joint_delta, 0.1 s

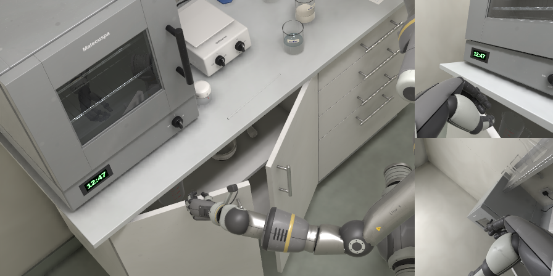R joints 73 82 20 121 -67 68 -67, 373 -265 1478, 27 96 3, 96 -27 -9, 81, tips 13 -10 103, 18 89 104, 3 90 105, -11 90 102, -24 88 86. L joints 60 23 -26 64 73 -41 20, 799 138 922, 18 -80 -57, -98 -14 -11, 11, tips 13 -28 104, 18 -51 106, 3 -51 105, -10 -52 102, -23 -53 92. Torso joints 212. Camera 486 1172 2532, 15 -60 -78, -99 -7 -13

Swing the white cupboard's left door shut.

R498498501501498501500500 L449521513495547505453500t500501500i500500500m500500500r500500500l500500500
